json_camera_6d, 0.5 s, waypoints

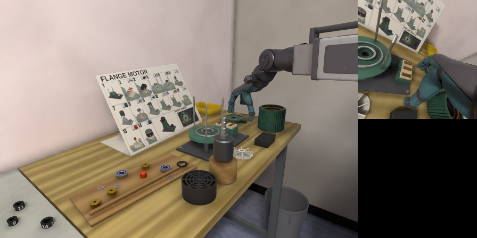R 230 -21 859, 2 94 34, -48 -28 83, 90, tips 15 -5 123, 24 100 120, 6 101 123, -9 31 78, -18 32 70. Base. Camera 1194, -4 -94 -33
{"arm": {"position": [0.230, -0.021, 0.859], "rotation": [-0.880, 0.180, -0.440, -0.475, -0.285, 0.833], "gripper": 0.090, "thumb": [0.015, -0.005, 0.123], "index": [0.024, 0.100, 0.120], "middle": [0.006, 0.101, 0.123], "ring": [-0.009, 0.031, 0.078], "little": [-0.018, 0.032, 0.070]}, "base": [0.000, 0.000, 0.000]}

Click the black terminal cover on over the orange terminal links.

{"arm": {"position": [0.261, -0.032, 0.837], "rotation": [-0.998, 0.049, -0.036, -0.050, -0.331, 0.942], "gripper": 0.092, "thumb": [0.015, -0.006, 0.122], "index": [0.024, 0.100, 0.120], "middle": [0.006, 0.101, 0.123], "ring": [-0.009, 0.031, 0.077], "little": [-0.018, 0.032, 0.071]}, "base": [0.000, 0.000, 0.000]}
